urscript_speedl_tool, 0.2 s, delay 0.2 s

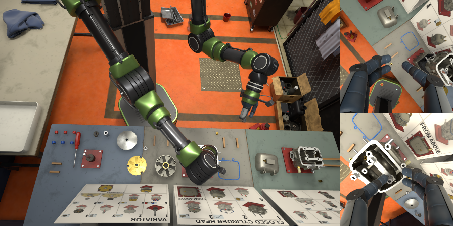R 164 825 142, 0 100 0, -59 0 -81, 28, tips 0 -25 146, 12 19 147, -12 19 147. L 370 768 332, 18 93 -32, -67 -12 -73, 21, tips 0 20 146, 12 -18 146, -12 -18 146. Base. Camera 1080, 4 91 41, 100 -4 0

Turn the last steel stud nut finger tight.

speedl(in_tool([-0.002, 0.007, 0.004, 0.00, 0.00, 0.00]), a=5) # right
rq_move(230) # right
set_thumb([0.000, 0.013, -0.004]) # right
set_index([0.000, 0.000, 0.000]) # right
set_middle([0.000, 0.000, 0.000]) # right
speedl(in_tool([0.000, 0.000, 0.000, 0.00, 0.00, 0.00]), a=5) # left
rq_move(213) # left
set_thumb([0.000, 0.000, 0.000]) # left
set_index([0.000, 0.000, 0.000]) # left
set_middle([0.000, 0.000, 0.000]) # left
set_base([0.000, 0.000, 0.00])
